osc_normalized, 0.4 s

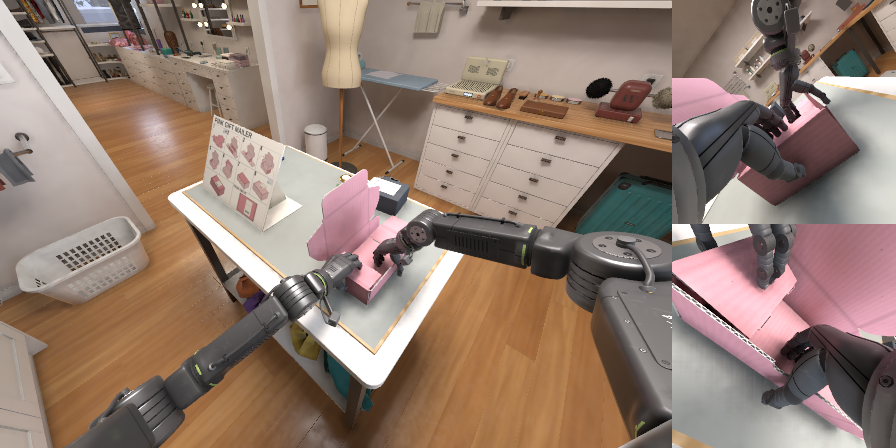R 570 -153 830, -13 -14 -98, 65 73 -19, 56, tips 12 4 105, 17 72 105, 3 73 105, -10 73 102, -23 75 92. L 515 -40 865, 39 -33 -86, -66 56 -50, 51, tips 13 -7 105, 18 -71 105, 3 -71 106, -10 -72 102, -23 -74 91. Base. Head 0 43. Camera 134 0 1404, 74 0 -68, 0 -100 0

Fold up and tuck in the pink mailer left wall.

[0.000, 0.000, 0.000, 0.000, 0.000, 0.000, -0.38, 0.005, 0.010, -0.001, 0.005, 0.009, -0.005, 0.000, 0.000, 0.000, 0.000, 0.000, 0.000, 0.000, 0.000, 0.000, 0.027, 0.000, -0.019, 0.013, 0.011, 0.001, -0.18, 0.000, -0.025, 0.000, 0.000, -0.013, 0.000, 0.002, -0.012, -0.006, 0.000, 0.031, 0.000, -0.001, 0.037, 0.001, 0.000, 0.000, 0.000, 0.000, 0.000]
